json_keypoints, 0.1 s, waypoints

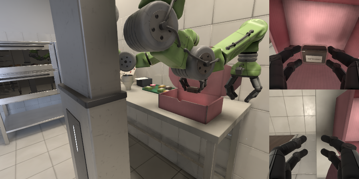R 424 -282 118, 4 0 -100, 0 100 0, 32, tips 18 -24 146, 18 24 146, -18 24 147, -18 -24 146. L 420 -76 123, 24 -5 -97, -5 100 -6, 57, tips 18 37 146, 18 -37 146, -18 -37 146, -18 37 147. Base. Camera -269 -425 315, 61 75 -26, 77 -64 -4
{"right": {"points": [420.1, -282.4, 238.0, 424.4, -308.1, 118.0, 424.5, -256.2, 118.1], "thumb": [18.4, -24.1, 146.3], "index": [18.4, 23.8, 146.4], "middle": [-18.4, 23.6, 146.6], "ring": [-18.4, -23.8, 146.3]}, "left": {"points": [390.7, -70.6, 239.0, 417.7, -37.7, 120.3, 421.4, -114.7, 125.0], "thumb": [18.4, 36.7, 146.4], "index": [18.4, -36.6, 146.3], "middle": [-18.4, -36.5, 146.4], "ring": [-18.4, 36.8, 146.5]}, "base": [0.0, 0.0, 0.000]}

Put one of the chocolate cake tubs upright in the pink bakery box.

{"right": {"points": [419.9, -281.3, 238.1, 423.9, -307.7, 118.3, 423.9, -255.8, 118.1], "thumb": [18.4, -24.2, 146.2], "index": [18.4, 23.6, 146.3], "middle": [-18.4, 23.5, 146.4], "ring": [-18.4, -23.9, 146.3]}, "left": {"points": [401.8, -111.2, 218.2, 429.0, -85.8, 99.9, 433.3, -148.9, 104.3], "thumb": [18.4, 27.4, 144.9], "index": [18.4, -22.7, 143.8], "middle": [-18.4, -22.7, 143.8], "ring": [-18.4, 22.5, 143.8]}, "base": [0.7, -0.1, 0.000]}
